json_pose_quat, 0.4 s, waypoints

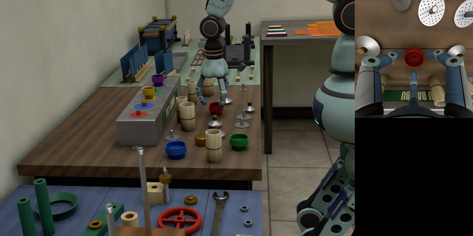R 395 -44 849, 0 0 -100, 50 87 0, 60, tips 0 -38 146, 33 19 146, -33 19 147. Base. Camera 252 1434 1352, 17 -92 -35, -98 -16 -6
{"arm": {"position": [0.395, -0.044, 0.849], "rotation": [0.002, -0.257, -0.966, 0.002], "gripper": 0.060, "thumb": [0.000, -0.038, 0.146], "index": [0.033, 0.019, 0.146], "middle": [-0.033, 0.019, 0.147]}, "base": [0.000, 0.000, 0.000]}

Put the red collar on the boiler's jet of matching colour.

{"arm": {"position": [0.394, -0.044, 0.833], "rotation": [0.000, -0.257, -0.966, 0.001], "thumb": [0.000, -0.039, 0.146]}}
